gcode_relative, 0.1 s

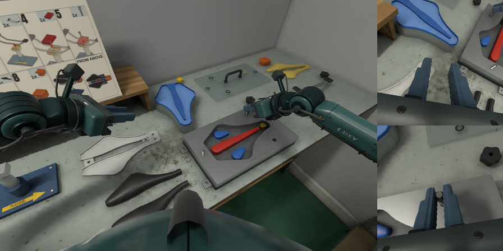R 597 -218 903, 65 38 -66, 49 -87 -2, 11. L 451 162 1009, 63 -53 -57, -65 -76 1, 25. Base. Head 0 47. Camera 109 0 1331, 68 0 -73, 0 -100 0

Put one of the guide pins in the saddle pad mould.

T1 G91 G1 X0.0 Y-0.1 Z-2.2 A0.0 B0.0 C0.0 S0.0
